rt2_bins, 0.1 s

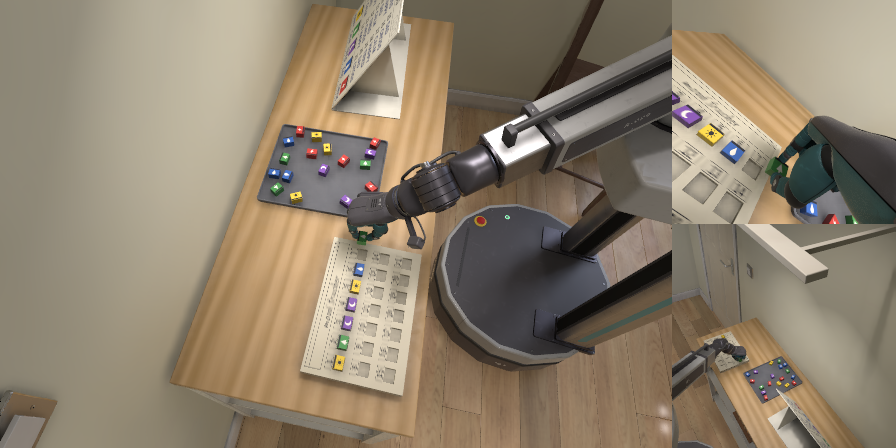R 561 362 65, 1 -2 -100, 99 12 1, 0, tips 15 33 121, 16 63 122, 7 32 70, -8 29 64, -17 31 57. Base. Camera 496 779 855, 14 -47 -87, -95 -31 1

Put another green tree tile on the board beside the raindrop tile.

0 126 133 125 128 129 127 255 128 128 128 128 128 128 128 128 128 128 128 128 128 128 128 128 128 128
